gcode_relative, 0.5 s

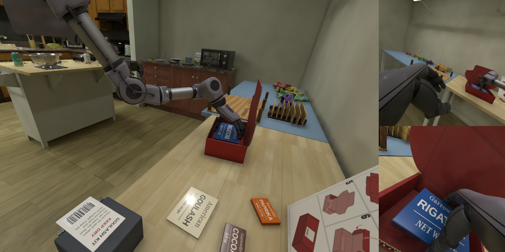R 589 -408 886, 0 0 -100, 64 -77 0, 96, tips 15 -12 123, 26 106 124, 5 104 125, -16 104 122, -39 99 105. L 380 251 1046, 6 -86 -50, -96 9 -26, 33, tips 15 -23 124, 23 -71 125, 5 -71 125, -13 -71 122, -33 -72 109. Base. Camera 47 -885 1241, 51 74 -44, 84 -53 7

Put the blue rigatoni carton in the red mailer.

T1 G91 G1 X0.1 Y0.2 Z-33.3 A0.0 B0.0 C0.0 S86.4
T1 M100 (middle) 0.0 -0.2 0.2
T1 M100 (ring) 0.0 -1.0 -0.2
T2 G91 G1 X0.0 Y0.0 Z0.0 A0.0 B0.0 C0.0 S33.4
